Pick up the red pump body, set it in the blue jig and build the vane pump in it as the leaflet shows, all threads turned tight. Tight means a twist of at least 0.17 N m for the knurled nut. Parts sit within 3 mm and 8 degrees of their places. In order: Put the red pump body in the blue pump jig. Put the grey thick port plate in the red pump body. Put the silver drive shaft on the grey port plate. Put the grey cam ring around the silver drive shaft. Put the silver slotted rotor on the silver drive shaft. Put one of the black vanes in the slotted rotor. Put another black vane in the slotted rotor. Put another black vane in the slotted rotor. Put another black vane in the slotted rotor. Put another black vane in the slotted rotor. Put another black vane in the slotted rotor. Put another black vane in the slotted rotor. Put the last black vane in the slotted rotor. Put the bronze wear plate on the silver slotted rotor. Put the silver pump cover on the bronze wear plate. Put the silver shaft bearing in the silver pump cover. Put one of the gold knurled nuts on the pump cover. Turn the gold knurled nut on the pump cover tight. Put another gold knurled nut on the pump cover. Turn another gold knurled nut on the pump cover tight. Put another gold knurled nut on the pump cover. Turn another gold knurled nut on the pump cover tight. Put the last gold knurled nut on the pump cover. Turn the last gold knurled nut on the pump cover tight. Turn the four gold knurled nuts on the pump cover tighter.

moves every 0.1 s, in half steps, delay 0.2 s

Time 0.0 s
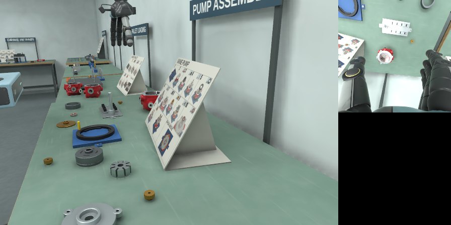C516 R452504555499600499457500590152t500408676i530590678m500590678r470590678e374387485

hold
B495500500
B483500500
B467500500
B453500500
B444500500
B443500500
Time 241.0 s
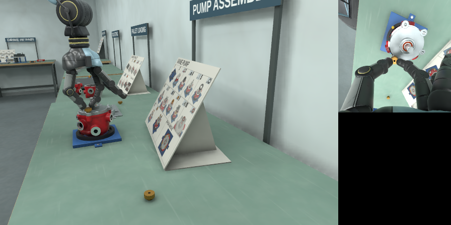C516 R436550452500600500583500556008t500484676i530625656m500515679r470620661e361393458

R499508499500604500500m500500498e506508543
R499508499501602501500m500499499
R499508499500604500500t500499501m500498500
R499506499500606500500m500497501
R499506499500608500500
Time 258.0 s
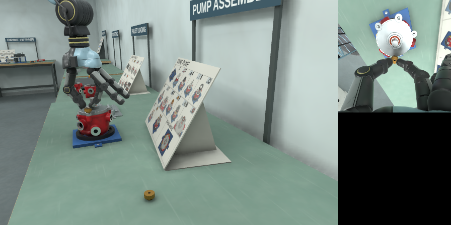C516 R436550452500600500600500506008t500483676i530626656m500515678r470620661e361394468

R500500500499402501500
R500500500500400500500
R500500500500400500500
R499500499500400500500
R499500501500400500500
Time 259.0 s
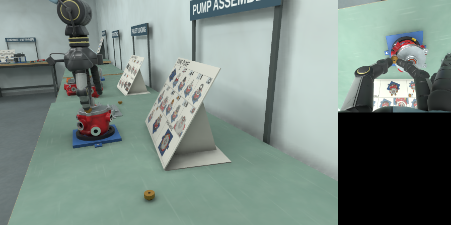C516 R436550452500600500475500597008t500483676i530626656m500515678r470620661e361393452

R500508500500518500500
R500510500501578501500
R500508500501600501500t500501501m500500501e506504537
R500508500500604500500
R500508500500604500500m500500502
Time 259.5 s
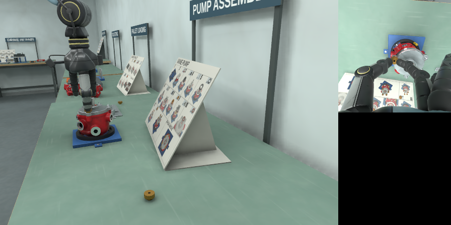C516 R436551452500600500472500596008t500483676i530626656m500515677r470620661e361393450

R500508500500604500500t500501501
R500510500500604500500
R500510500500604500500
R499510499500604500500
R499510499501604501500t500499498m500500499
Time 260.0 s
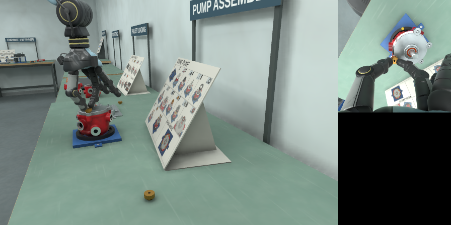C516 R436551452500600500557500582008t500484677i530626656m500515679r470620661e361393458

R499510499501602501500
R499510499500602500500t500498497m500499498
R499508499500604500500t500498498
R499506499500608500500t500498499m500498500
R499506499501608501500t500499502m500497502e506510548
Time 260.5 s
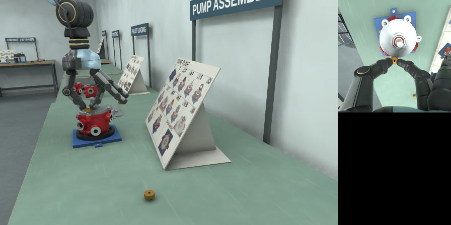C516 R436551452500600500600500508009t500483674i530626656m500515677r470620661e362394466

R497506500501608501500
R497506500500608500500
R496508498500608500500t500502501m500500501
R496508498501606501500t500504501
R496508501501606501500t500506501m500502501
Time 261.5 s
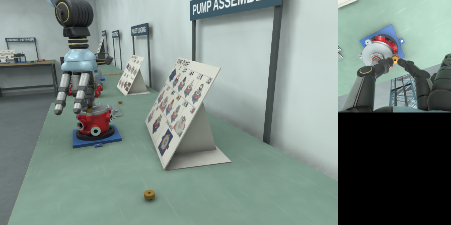C516 R435551452500600501480501402009t500485677i530626656m500518679r470620661e362399487

R503508497500608500500t500495499m500495499
R502508496499608501500t500492498m500493498
R500510497499606501500t500489498m500491498
R503508497500594500500t500487500m500492498
R503506500500558500500t500490502m500494499
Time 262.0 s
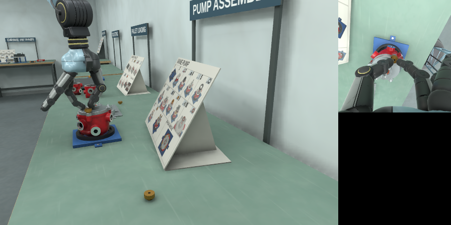C516 R435551452500600500410500457007t500484674i530626656m500514678r470620661e364407503

Rt500496504m500495500
Rt500505502m500498500
Rt500509501m500500501
Rt500509499m500502501
R504496504t500513497m500502501
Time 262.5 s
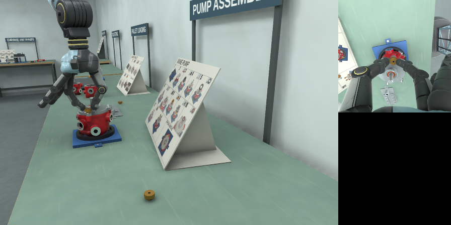C516 R435551451499600500401499490014t500476677i530626656m500513678r470620661e365412510

R501484504t500517496m500502501
R500472503t500519494
R500466500t500510497m500500499
R501474499t500497500m500499499
R501488501500502500500t500490503
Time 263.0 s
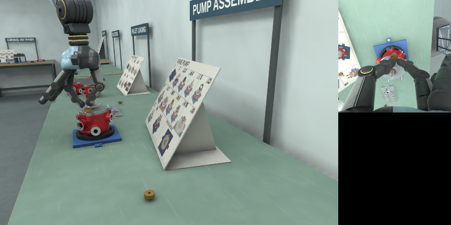C516 R436548452500600500401500490000t500493673i530626656m500516679r470620661e363410510

Rt500490503
Rt500493502m500499500
Rt500496501
R500498506t500496501i500499500m500501500r500503497
R500492527500496500500t500493500m500505500
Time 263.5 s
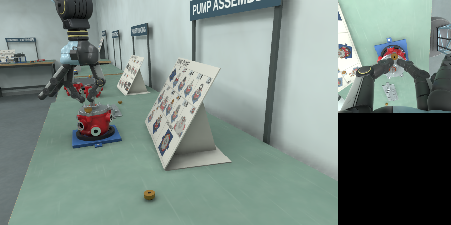C516 R436545452500600500400500491007t500485675i530626656m500515678r470620661e361409510

R498488555500488500500t500490500i500501499m500509500r500503497
R498490593500470500500t500488500m500511500r500503497
R497498620500450500500m500509500r500503497
R498504636500430500500i500503497r500503497e451488517
R498508639500416500500e460490512
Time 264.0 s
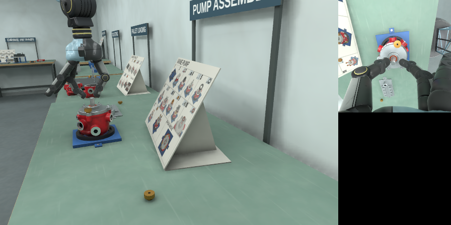C516 R436543466500600500403500477026t500474676i530623659m500524678r470617663e355408513

R496512640500410500500r500505496
R498514639500408500500i500503497r500506495
R498516639501410501500
R498518639503410500500r500505496
R498520639501410499500r500505496
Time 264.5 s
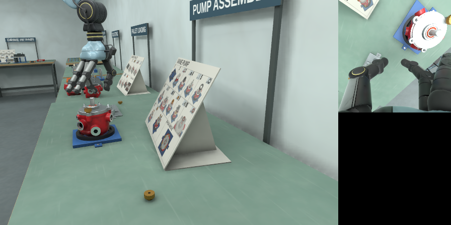C516 R436546500500600499445499417034t500471676i530622659m500528678r470618663e346406516

R497522637501410499500r500505496
R497524637503410500500r500503497
R497528637503410500500
R498530636501410499500r500502498e518532532
R497532634501410499500e521538535
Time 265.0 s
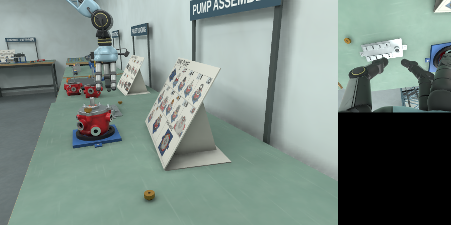C516 R435552535500600499522499402034t500471676i530622659m500528678r470623658e346409520

R498538633500410500500
R499544627500414500500
R500554623503424500500
R498558609503442500500
R501556577503466500500
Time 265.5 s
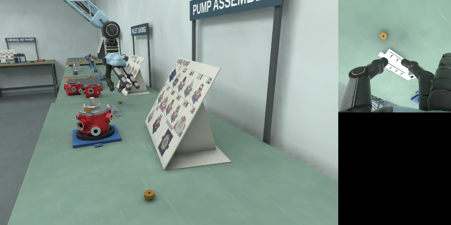C516 R435561569500600499585499447034t500471676i530622659m500528678r470625657e352419530

R500548545501484499500
R502534517
R501520504
R500508497503502500500
hold
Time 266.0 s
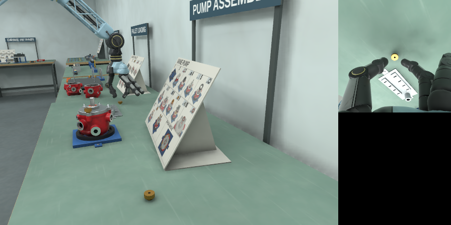C516 R435573584500600499595500468034t500471676i530622659m500528678r470625657e358431538

hold
hold
hold
R503516500
R503530500
R503536500
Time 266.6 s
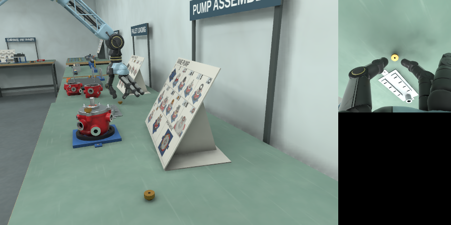C516 R435573584500600500595500467034t500471676i530622659m500528678r470625657e358431538

R500526500
R499514499
hold
hold
hold
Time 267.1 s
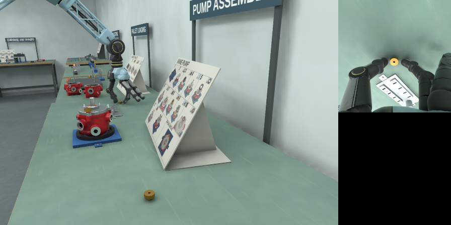C516 R435580584500600500595500467034t500471676i530622659m500528678r470625657e361434539

R500500500500498500500t500504500i500503498m500496500
Rt500505500m500495500
Rt500505500m500495500
R500500500500502500500t500505500m500495500
Rt500505500m500495500
Rt500505500m500495500
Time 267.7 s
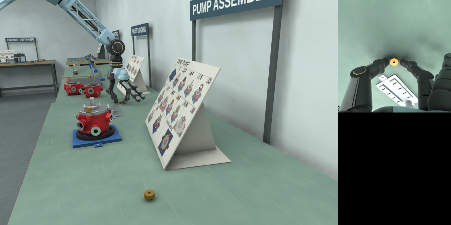C516 R435580584500600500595500468026t500474676i530624657m500524678r470625657e361434539

Rt500501499m500498499
Rt500504498i500496503m500494497r500496503
Ri500493506m500492497r500493506
Rt500505498i500493506r500493506
Ri500492506r500492506
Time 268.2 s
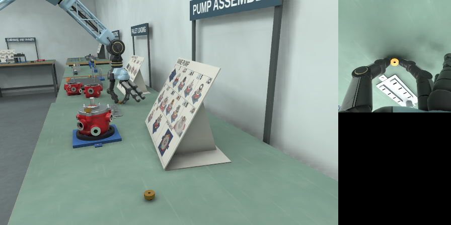C516 R435580584500600500595500467020t500477676i530623658m500521678r470623659e361434539

R500498500i500492506r500492506
R500494500i500492506r500492506
R500486500i500492505r500492505
R499480499i500492505r500492505
R499478499i500493504r500494504
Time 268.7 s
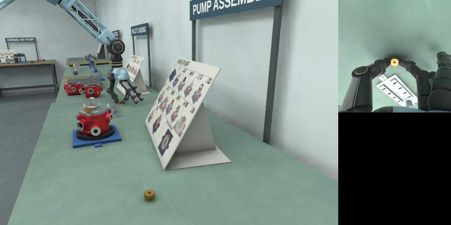C516 R435579584500600500595500467020t500477676i530611667m500520678r470611667e361434539

R499486499i500493504r500493504
R500494500
Rr500498501
Rr500498501
hold
R502490496500498500500
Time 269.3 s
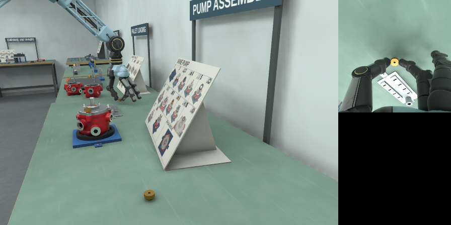C516 R435576584500600500595500467020t500477676i530601673m500520678r470601673e359432538

R501470489500494500500
R500452473500482500500
R501440453500462500500
R502444439500446500500e502444445
R505454437500436500500
R502466439500434500500
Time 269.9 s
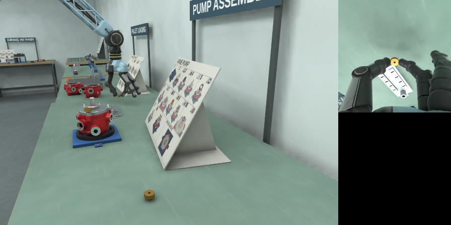C516 R435568579500600500598500480020t500477676i530601674m500520678r470600674e359425532

R503474441497432500500
R503474441497432500500
R502474442499434501500
R503478441499434501500
R503478438500434500500
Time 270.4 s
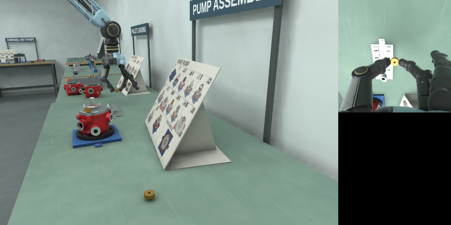C516 R436559564500600500592499538020t500477676i530601674m500520678r470600674e361414517

R502480439500432500500
R501480438500434500500
R503482438499434501500
R503482438497434500500
R503484438499432499500
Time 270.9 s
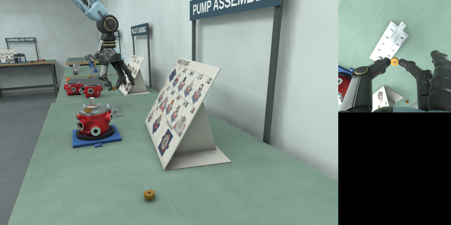C516 R436554549500600501555499583020t500477676i530601674m500520678r470600674e364406501

R502484439500432500500
R502486436499434501500
R503486438499434501500
R502488439500432500500
R503488438500432500500
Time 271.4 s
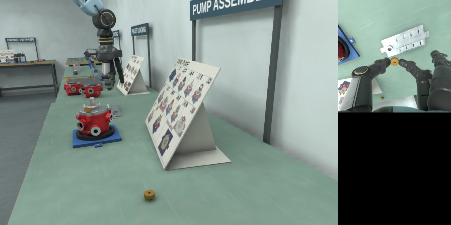C516 R437549533500600501499499600020t500477676i530601674m500520678r470600674e366401487

R502488436500434500500e494486454
R502488436500434500500
R502488436499432499500
R502490436499432499500
R503492438500434500500
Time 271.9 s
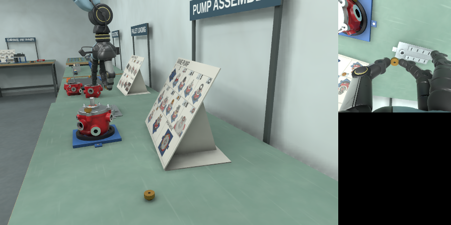C516 R437546517500600501443499582020t500477676i530601674m500520678r470600674e365397474

R503492438499434501500
R504492435499434499500
R502494436499432499500
R501494432500434500500
R504494424500434500500
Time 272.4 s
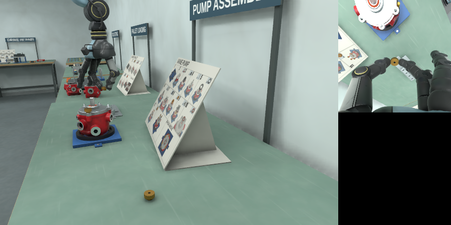C516 R438544501500600501406500535020t500477676i530601674m500520678r470600674e364395462

R503498419500446500500
R501504426500464500500
R502508448500482500500
R500510470
R499508487
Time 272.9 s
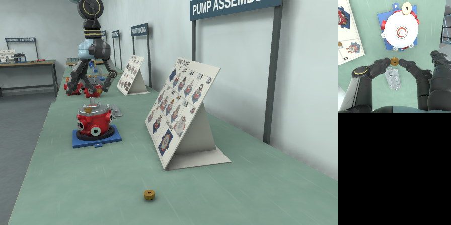C516 R438544483500600501401500486020t500477676i530601674m500520678r470600674e362393450

R499504496497500500500
hold
hold
hold
hold
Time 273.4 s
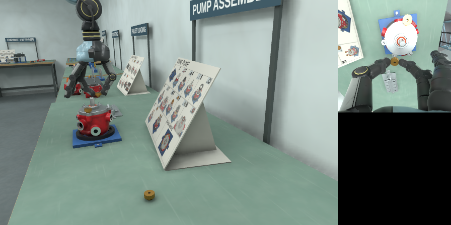C516 R438545479500600501402500483020t500477676i530601674m500520678r470600674e362394448

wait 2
R503508500500500506500e519510485
R503516500499500511500e535518479
R503520497499500511500e538520479
R501520499500500508500e531518483
R500518500e524516484
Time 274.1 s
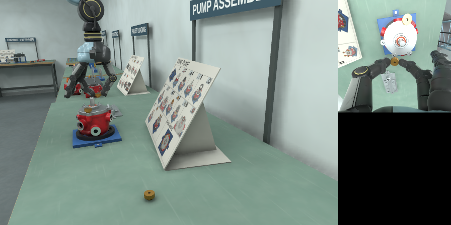C516 R438547479496600500402496483020t500477676i530601674m500520678r470600674e366395446

R500520500e519512485
R501518499e516510485
R500516500e515508487
R500510500e509506492
hold
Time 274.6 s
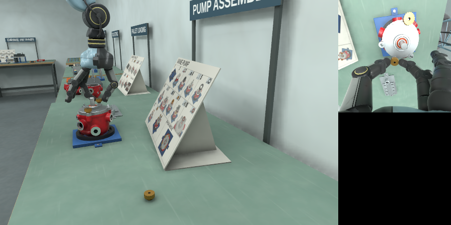C516 R438551479492600500402492483020t500477676i530601674m500520678r470600674e372399442

hold
R497502500500516492500t500506499i500499501m500488496
R497500500499534484500t500507498i500497501m500486495r500497501
R496498501499562487500t500507498i500496502
R499500501499586496500r500496502
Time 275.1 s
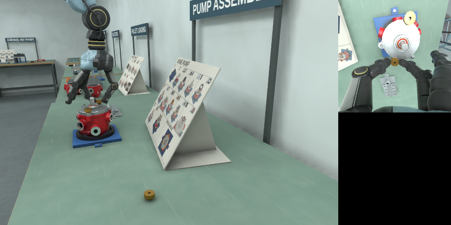C516 R438553478494600500401494486019t500478675i530600674m500521678r470600674e372399442

R500500500500600500500i500497501
R501500501500602500500
R501500501500600500500
R501500499500600500500
R501500499500602500500
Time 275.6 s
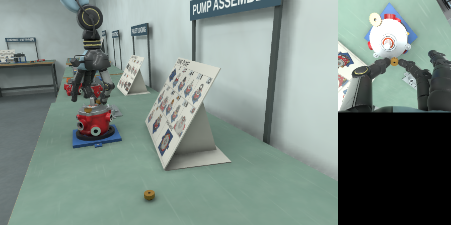C516 R438552479500600500417500555019t500477676i530595676m500519677r470596676e367396450

R501500499500602500500
R501500499500600500500
R501500499500600500500
R500500500500600500500
R496502498500602500500
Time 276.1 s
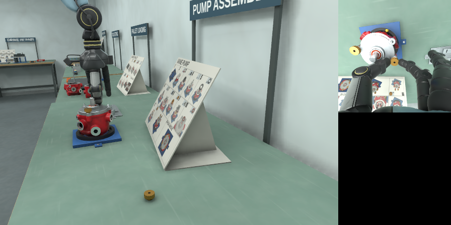C516 R438552479500600500491500600019t500478676i530595676m500520677r470595676e365395459

R496502498501602499500
R499502499503602500500
R497502500503600500500
R499502501501600499500
R499500501500600500500
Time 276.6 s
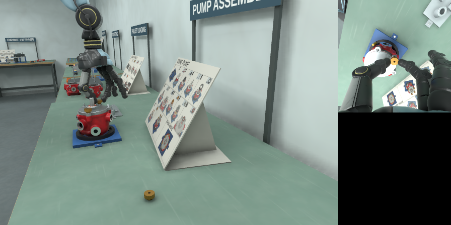C516 R438552478500600500572500570018t500478676i530595676m500519677r470595676e364395467

R499500501500600500500e492506542
R499502501501600501500
R499500501501602499500
R501500501500586500500
R500500503500548500500
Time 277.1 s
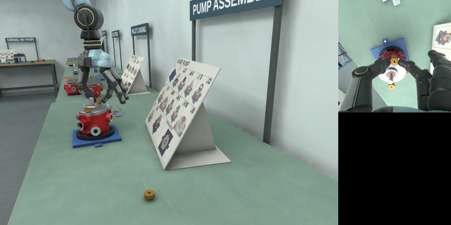C516 R438552478500600500599500488018t500478676i530595676m500519677r470595676e362396476

R501502501500516500500
hold
hold
R501500501500496500500m500491497r500499500
R501498501500492500500t500503499m500496499
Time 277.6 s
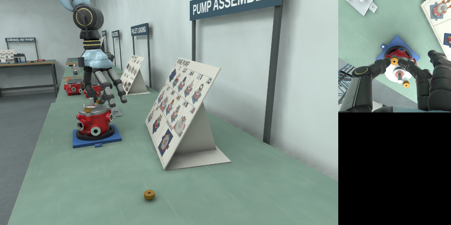C516 R438552478500600500586500449018t500478676i530595676m500519677r470595676e361396480

R503490503500482500500t500499500m500501500r500501500
R501482501500470500500r500501500
R501478501500456500500t500499500
R500480500500450500500t500498500i500505498m500503500r500505497
R500488500500464500500t500497500i500517491m500504500r500516491
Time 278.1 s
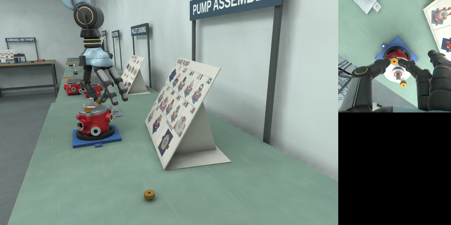C516 R438551478500600500591500460019t500477676i530595676m500519677r470596676e360396478

Rt500497500i500520489m500504500r500520487
Ri500519488m500503501r500518488
Ri500515489r500514489
Ri500510492r500509493
Rt500510500i500508493m500492500r500508494
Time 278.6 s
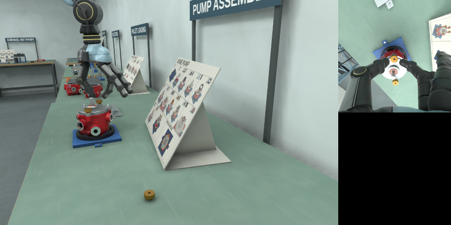C516 R438548478500600500599500483026t500474676i530614666m500523678r470614665e359394475

hold
Ri500503497m500491500r500503497
Rt500504500
hold
hold
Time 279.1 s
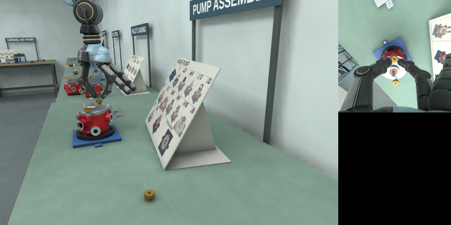C516 R438548478500600500598500483012t500482676i530625656m500517678r470625656e359394475

hold
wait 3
R500502500500462500500
R499506501500422500500
R500508500497402500500
R500504500499402499500
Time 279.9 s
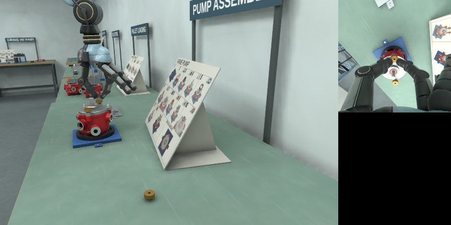C516 R438548479500600500600500491008t500483676i530626655m500514678r470626655e359394474

R500500500500402500500
R499498499500402500500
R500500500500402500500
R501500501500402500500
R500500500500402500500
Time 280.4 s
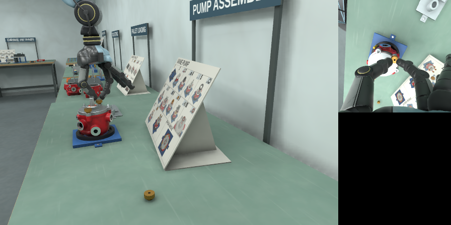C516 R438549478500600500571500570008t500483676i530626655m500514678r470626655e361394467

R500500500500402500500
R499500499499404499500
R500500500499404499500
R500502500500402500500
R500504500499400501500e511504477
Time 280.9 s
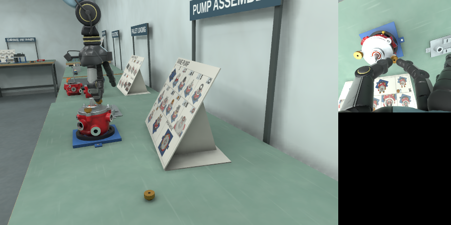C516 R438549479500600500492500600008t500483676i530626655m500514678r470626655e363394459

R501508499500416500500
R500508500500484500500
R499510499500556500500m500501500
R499510499500596500500
R500510500500604500500
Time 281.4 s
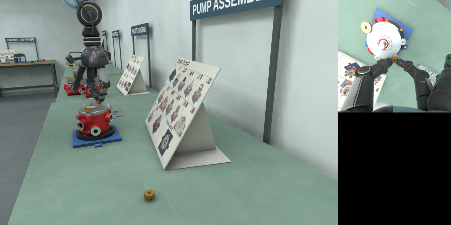C516 R438550479500600500432500573008t500483676i530626655m500514678r470626655e364394454

R501508499500604500500t500501500m500503502
R501508499500602500500m500502503
R500508500500602500500m500501503
R500508500500602500500t500501500m500500502
R500510497501604501500m500501503
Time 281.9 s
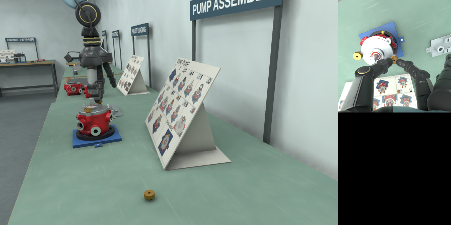C516 R438550479500600500510500599008t500483676i530626655m500514677r470626655e363394461

R500510497501604501500
R500510497500602500500
R499510499499602501500
R499510499500604503500e497508545
R499512499500606503500e499508547
